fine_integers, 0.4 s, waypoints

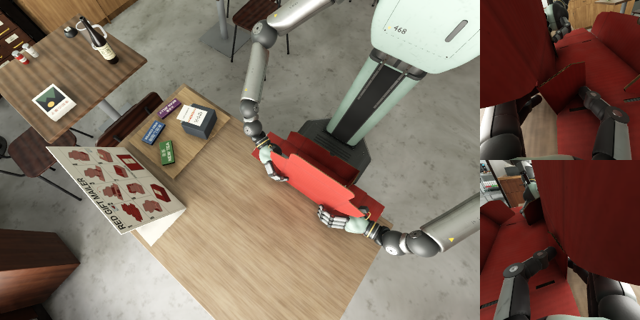R 583 -82 46, 26 92 -31, 96 -27 1, 5, tips 0 -14 140, 23 8 144, 0 9 144, -23 9 144. L 571 104 26, 2 -94 -33, -95 9 -30, 60, tips 0 40 144, 23 -37 146, 0 -38 146, -23 -38 146. Base. Camera 865 -19 894, -24 -28 -93, -64 77 -6
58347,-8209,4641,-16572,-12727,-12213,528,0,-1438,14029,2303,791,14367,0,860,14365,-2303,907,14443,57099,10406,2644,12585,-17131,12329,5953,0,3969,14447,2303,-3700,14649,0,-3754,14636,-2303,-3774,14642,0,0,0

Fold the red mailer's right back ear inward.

58297,-8122,4580,-16567,-12704,-12177,0,0,-612,13898,2303,-40,14257,0,-236,14164,-2303,-604,14019,56943,10469,1345,12652,-17412,12458,7018,0,4989,14555,2303,-3750,14657,0,-3792,14639,-2303,-3812,14646,-11,-6,-2
